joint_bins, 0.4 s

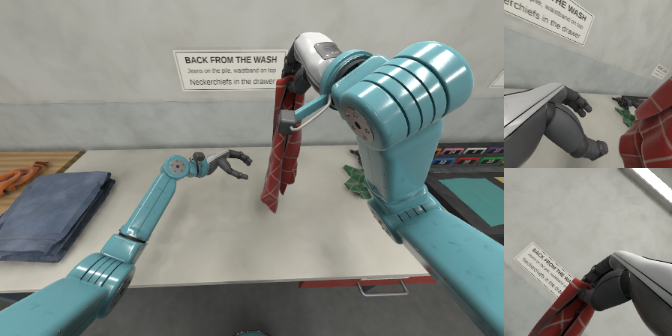R joints 65 12 -35 134 3 -100 37, 494 -77 1341, 75 13 -65, 64 10 76, 0, tips 17 45 122, 23 57 125, 5 53 123. L joints 37 13 -21 83 69 -54 28, 564 20 1050, -13 -89 -43, -99 14 0, 59, tips 15 -11 124, 21 -84 125, 4 -85 125. Torso joints 386. Base. Head 0 42. Camera 127 0 1449, 74 0 -67, 0 -100 0

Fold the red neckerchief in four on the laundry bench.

128 128 128 128 128 128 128 0 128 128 128 128 128 128 128 128 128 116 124 130 161 97 135 172 115 128 127 128 128 130 128 128 131 128 128 128 128 128 128 128
